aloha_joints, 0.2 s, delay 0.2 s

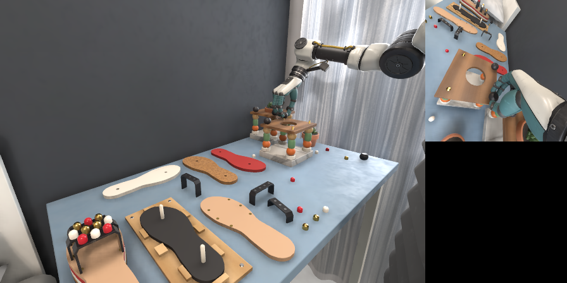R joints 32 39 64 68 -88 -69, 497 -452 149, -1 0 -100, 57 82 0, 17, tips 14 31 123, 24 63 125, 6 63 124, -10 40 64, -21 39 58. Torso joints 439. Base. Camera 234 409 346, 55 -77 -33, -82 -57 -4
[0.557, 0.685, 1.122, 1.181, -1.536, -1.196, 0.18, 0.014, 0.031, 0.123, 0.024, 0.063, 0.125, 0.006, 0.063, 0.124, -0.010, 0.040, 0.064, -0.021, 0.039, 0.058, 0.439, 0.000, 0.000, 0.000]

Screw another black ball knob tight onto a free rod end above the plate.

[0.244, 0.726, 1.528, 0.915, -1.168, -0.324, 0.01, 0.019, 0.055, 0.114, 0.022, 0.049, 0.120, 0.006, 0.052, 0.120, -0.010, 0.040, 0.059, -0.020, 0.039, 0.054, 0.439, 0.000, 0.000, 0.000]
